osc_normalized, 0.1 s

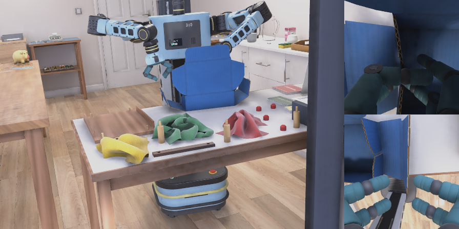R 471 -182 129, 0 19 -98, 0 -98 -19, 28, tips 19 -22 108, 19 22 108, -19 22 109, -19 -22 108. L 505 117 28, 26 0 -96, 0 -100 0, 0, tips 18 30 131, 19 23 90, -19 -7 128, -19 7 128. Base. Camera 2248 -413 491, -95 14 -28, 17 98 -7

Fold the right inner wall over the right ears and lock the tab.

[0.001, 0.000, -0.073, -0.007, 0.000, 0.000, 0.66, 0.000, 0.011, -0.004, 0.000, -0.011, -0.006, 0.000, -0.016, -0.007, 0.000, 0.011, -0.006, 0.000, 0.000, 0.000, 0.000, 0.000, 0.000, 1.00, 0.000, 0.000, 0.000, 0.000, 0.000, 0.000, 0.000, 0.000, 0.000, 0.000, 0.000, 0.000, 0.000, 0.000, 0.000]
